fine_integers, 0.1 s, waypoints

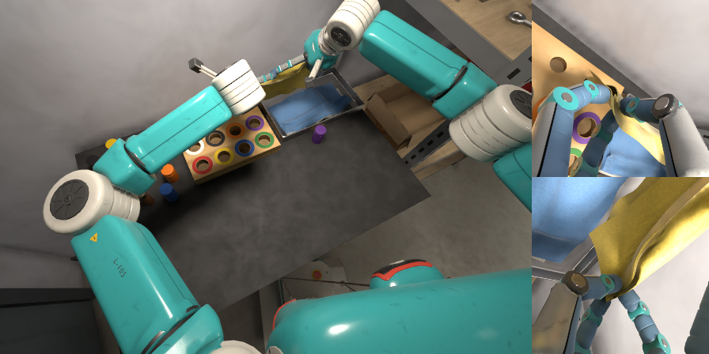R 670 43 175, 51 10 -86, 82 25 51, 0, tips 0 -7 120, 101 0 103, 0 6 119, -22 0 123. L 608 240 169, 70 4 -71, 69 22 69, 0, tips 0 7 120, 21 0 123, 0 -6 119, -98 0 106. Base. Camera 157 236 642, 40 -8 -91, -12 -99 4
66994,4293,17475,16345,21806,5650,6,0,-746,12036,10129,0,10344,0,600,11914,-2202,0,12346,60809,24020,16939,15347,19490,6763,0,0,718,12023,2136,0,12319,0,-608,11916,-9830,0,10618,0,0,0

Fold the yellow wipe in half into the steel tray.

69602,947,17475,16181,21362,5869,0,0,-18,11612,10144,0,10341,0,-353,11347,-2189,0,12349,62425,20796,16939,15313,19476,6829,0,0,37,11614,2264,0,12436,0,357,11330,-9779,0,10675,4,4,-9
